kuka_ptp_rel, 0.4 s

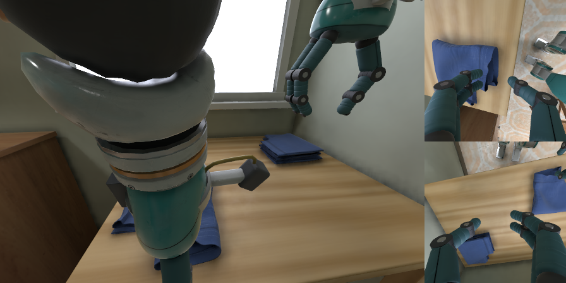R joints 93 49 -57 101 92 -103 -31, 465 -103 1010, 1 1 -100, -22 98 0, 51, tips 0 -35 145, 12 34 146, -12 34 147. L joints 103 42 -99 137 -115 79 -38, 308 83 853, 23 7 -97, -91 -34 -24, 43, tips 0 31 146, 12 -30 147, -12 -30 147. Torso joints 461. Base. Head 13 23. Camera 197 21 1044, 90 21 -38, 23 -97 0

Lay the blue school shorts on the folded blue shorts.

R: PTP_REL {A1 2.55, A2 0.73, A3 -3.37, A4 -0.14, A5 1.77, A6 2.26, A7 5.06}
R: GRIP(52.2)
L: PTP_REL {A1 1.51, A2 3.58, A3 2.80, A4 0.67, A5 5.17, A6 -0.68, A7 0.48}
L: GRIP(43.3)
SET_torso({t1 -1.1})
